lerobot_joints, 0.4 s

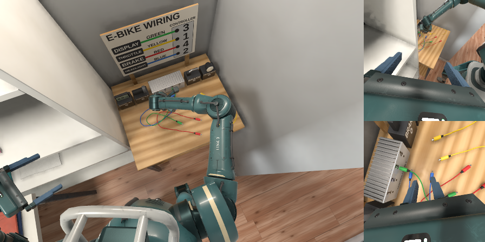R joints 89 31 -118 84 62 -77 -55, 553 -276 919, 25 -46 -85, -88 -48 0, 32. L joints 33 50 17 133 -71 97 -14, 336 212 1252, 34 -75 -56, -94 -33 -13, 110. Torso joints 482. Base. Camera 159 -171 1836, 29 -10 -95, -37 -93 -1
{"right_j1.pos": 88.6, "right_j2.pos": 31.4, "right_j3.pos": -118.2, "right_j4.pos": 83.9, "right_j5.pos": 62.4, "right_j6.pos": -76.9, "right_j7.pos": -55.3, "right_grip.pos": 29, "left_j1.pos": 32.6, "left_j2.pos": 49.7, "left_j3.pos": 17.1, "left_j4.pos": 133.0, "left_j5.pos": -71.4, "left_j6.pos": 97.1, "left_j7.pos": -13.6, "left_grip.pos": 100, "t1.pos": 481.6, "forward.pos": 0.0, "left.pos": 0.0, "turn_left.pos": 0.0}

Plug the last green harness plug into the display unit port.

{"right_j1.pos": 84.9, "right_j2.pos": 25.0, "right_j3.pos": -114.6, "right_j4.pos": 76.3, "right_j5.pos": 70.8, "right_j6.pos": -91.0, "right_j7.pos": -34.8, "right_grip.pos": 29, "left_j1.pos": 32.3, "left_j2.pos": 49.6, "left_j3.pos": 17.3, "left_j4.pos": 133.1, "left_j5.pos": -71.5, "left_j6.pos": 97.1, "left_j7.pos": -13.7, "left_grip.pos": 100, "t1.pos": 482.4, "forward.pos": 0.0, "left.pos": 0.0, "turn_left.pos": 0.0}
